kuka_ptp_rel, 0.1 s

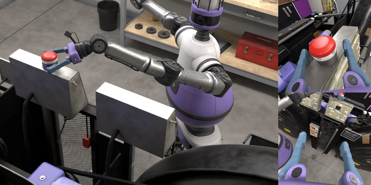R joints 96 65 -29 98 -56 88 -5, 389 -297 1500, 44 80 -40, 88 -48 -1, 100. L joints 119 10 -93 26 -98 46 18, 816 226 1501, 95 -5 -29, -5 -100 0, 100. Torso joints 322. Camera 896 1601 2510, -24 -72 -65, -96 28 4

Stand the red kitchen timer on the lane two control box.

L: PTP_REL {A1 0.04, A2 0.19, A3 -0.08, A4 0.38, A5 -0.11, A6 0.02, A7 0.24}
L: GRIP(60.0)
